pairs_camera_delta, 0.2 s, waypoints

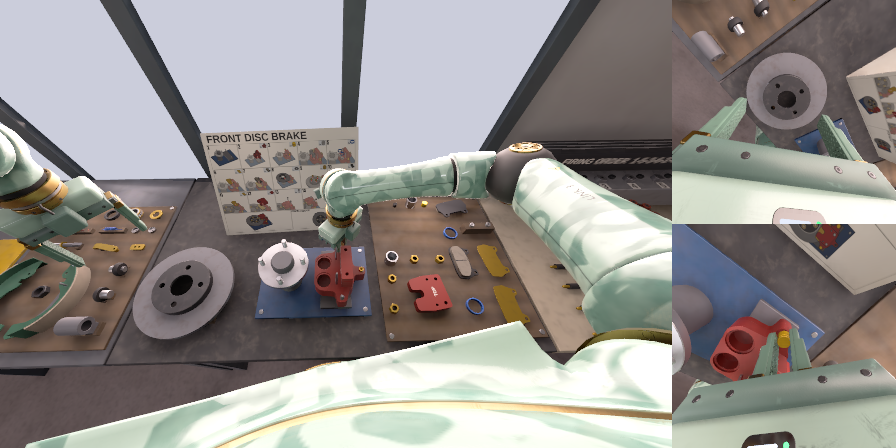R 11 55 609, -1 58 81, 62 -63 46, 17. L -438 34 433, 0 59 81, 69 -59 43, 100. Base. Head -12 54. Camera 594, 0 -59 -81

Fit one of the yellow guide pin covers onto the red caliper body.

R: position x=+1 y=+1 z=+0 rotation rx=-0.9 ry=+0.2 rz=-0.2 grip=+11 | L: position x=+0 y=+0 z=-1 | base forward=+0 left=+0 turn_left=+0.0
